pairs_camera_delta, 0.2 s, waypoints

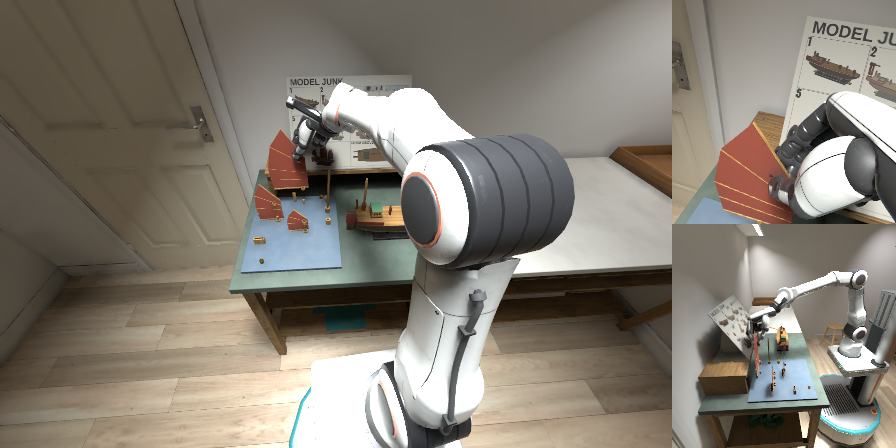R -127 -230 779, -50 53 68, -4 -80 60, 0, tips 21 58 176, 33 75 177, 10 75 177, -14 61 80, -29 55 75. Base. Head -8 47. Camera 648, 0 -68 -73

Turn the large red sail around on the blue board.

position x=+0 y=+23 z=+25 rotation rx=+0.4 ry=-0.3 rz=+0.3 thumb thumb_x=+3 thumb_y=+28 thumb_z=-12 index index_x=-3 index_y=-14 index_z=-6 middle middle_x=-2 middle_y=-14 middle_z=-7 ring ring_x=+0 ring_y=+0 ring_z=-1 little little_x=+1 little_y=+0 little_z=+1 | base forward=+0 left=+0 turn_left=+0.0
